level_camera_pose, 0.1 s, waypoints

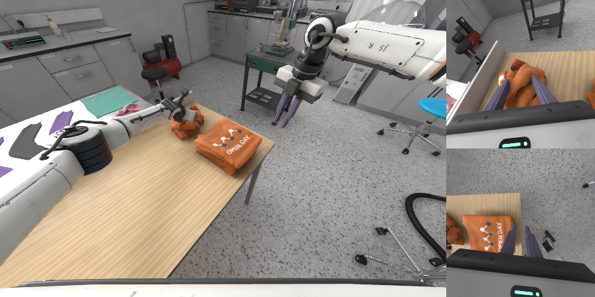R 206 335 422, -6 100 5, 65 8 -76, 22. L -180 482 667, 6 64 76, 94 22 -27, 62. Base. Head 0 49. Camera 547, 0 75 66, 100 0 0
R551584356494600505565508424022 L455620417506564576594522473062 B500500500 E500500

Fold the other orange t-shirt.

R552584355493600506565509425022 L455621417506564576594522474062 E505499
